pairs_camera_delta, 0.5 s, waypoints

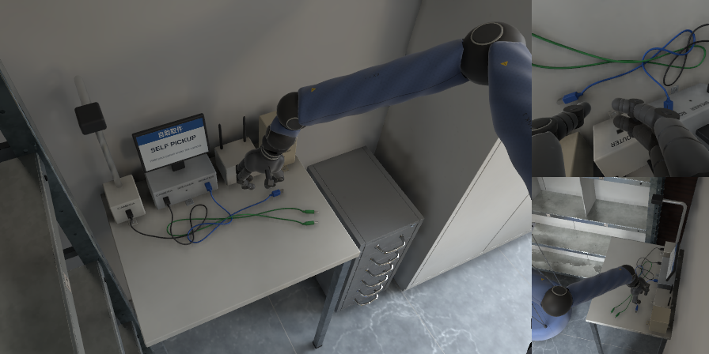R -47 16 1373, -33 47 82, -94 -9 -32, 36, tips 0 -60 177, 15 -4 167, -15 0 171. Base. Camera 1166, 2 -62 -78

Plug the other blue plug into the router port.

position x=+26 y=+4 z=+23 rotation rx=-2.0 ry=+30.8 rz=+13.6 grip=+1 thumb thumb_x=+0 thumb_y=+0 thumb_z=+0 index index_x=+0 index_y=+0 index_z=+0 middle middle_x=+0 middle_y=+0 middle_z=+0 | base forward=+0 left=+0 turn_left=+0.0
